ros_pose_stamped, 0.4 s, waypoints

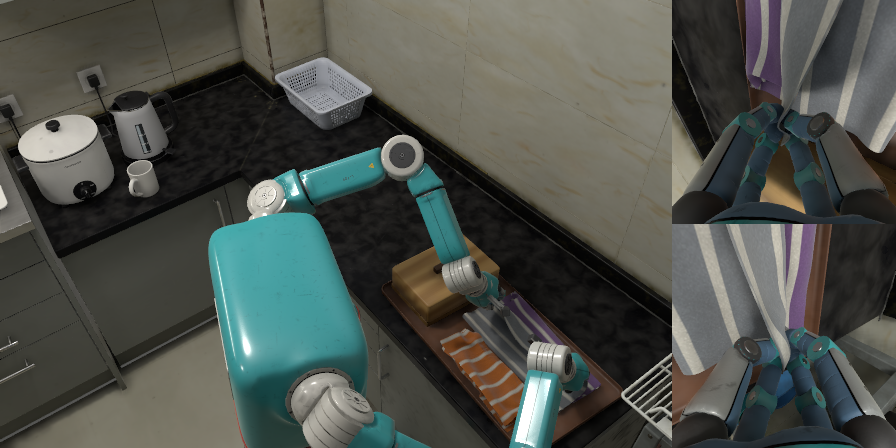R 603 -201 59, 56 17 -81, 74 -55 39, 0, tips 0 -3 123, 7 0 125, 0 8 128, -5 0 127. L 533 58 63, 55 20 -81, -35 -83 -44, 0, tips 0 4 123, 8 0 126, 0 -6 124, -5 0 127. Base. Camera -28 -786 1259, 15 71 -69, 96 -27 -7
right_pose: {position: {x: 0.6025, y: -0.2012, z: 0.0587}, orientation: {x: 0.827, y: 0.470, z: 0.301, w: 0.068}}
right_gripper: {position: 0.0000}
right_thumb: {thumb_x: 0.0000, thumb_y: -0.0029, thumb_z: 0.1228}
right_index: {index_x: 0.0069, index_y: 0.0000, index_z: 0.1248}
right_middle: {middle_x: 0.0000, middle_y: 0.0082, middle_z: 0.1283}
right_ring: {ring_x: -0.0045, ring_y: 0.0000, ring_z: 0.1272}
left_pose: {position: {x: 0.5334, y: 0.0582, z: 0.0629}, orientation: {x: -0.922, y: 0.236, z: -0.255, w: 0.171}}
left_gripper: {position: 0.0000}
left_thumb: {thumb_x: 0.0000, thumb_y: 0.0036, thumb_z: 0.1231}
left_index: {index_x: 0.0084, index_y: 0.0000, index_z: 0.1258}
left_middle: {middle_x: 0.0000, middle_y: -0.0058, middle_z: 0.1237}
left_ring: {ring_x: -0.0048, ring_y: 0.0000, ring_z: 0.1270}
base: {forward: 0.0000, left: 0.0000, turn_left: 0.000}

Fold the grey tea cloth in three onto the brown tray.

right_pose: {position: {x: 0.5829, y: -0.2072, z: 0.0492}, orientation: {x: 0.813, y: 0.462, z: 0.345, w: 0.080}}
right_thumb: {thumb_x: 0.0000, thumb_y: 0.0303, thumb_z: 0.0903}
right_index: {index_x: -0.0374, index_y: 0.0000, index_z: 0.0713}
right_middle: {middle_x: 0.0000, middle_y: -0.0452, middle_z: 0.0654}
right_ring: {ring_x: 0.0488, ring_y: 0.0000, ring_z: 0.0651}
left_pose: {position: {x: 0.5135, y: 0.0525, z: 0.0525}, orientation: {x: -0.908, y: 0.228, z: -0.292, w: 0.197}}
left_thumb: {thumb_x: 0.0000, thumb_y: -0.0309, thumb_z: 0.0906}
left_index: {index_x: -0.0391, index_y: 0.0000, index_z: 0.0688}
left_middle: {middle_x: 0.0000, middle_y: 0.0361, middle_z: 0.0717}
left_ring: {ring_x: 0.0443, ring_y: 0.0000, ring_z: 0.0670}
